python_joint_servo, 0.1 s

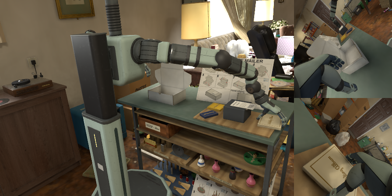R joints 74 60 75 51 53 25 -13, 459 -634 733, 1 0 -100, 12 -99 0, 81, tips 13 -24 95, 18 94 102, 4 91 105, -10 92 102. L joints 117 63 45 107 30 -27 -114, 452 228 877, 2 -8 -100, -26 96 -8, 64, tips 12 -1 105, 17 -78 105, 3 -78 105, -11 -78 102. Torso joints 701. Base. Camera -669 -870 1283, 67 65 -35, 67 -74 -9
right.servo_j([1.285, 1.050, 1.308, 0.883, 0.924, 0.430, -0.233])
right.gripper.move(0.081)
right.move_thumb(0.013, -0.024, 0.095)
right.move_index(0.018, 0.094, 0.102)
right.move_middle(0.004, 0.091, 0.105)
right.move_ring(-0.010, 0.092, 0.102)
left.servo_j([2.043, 1.099, 0.793, 1.859, 0.519, -0.476, -1.986])
left.gripper.move(0.064)
left.move_thumb(0.012, -0.001, 0.105)
left.move_index(0.017, -0.078, 0.105)
left.move_middle(0.003, -0.078, 0.105)
left.move_ring(-0.011, -0.078, 0.102)
torso.move(0.701)
base.move(0.000, 0.000, 0.000)

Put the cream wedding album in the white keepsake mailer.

right.servo_j([1.283, 1.049, 1.308, 0.882, 0.924, 0.429, -0.232])
right.move_thumb(0.013, -0.024, 0.096)
right.move_index(0.018, 0.091, 0.103)
right.move_middle(0.004, 0.089, 0.105)
right.move_ring(-0.010, 0.085, 0.102)
left.move_middle(0.003, -0.077, 0.105)
left.move_ring(-0.011, -0.079, 0.102)
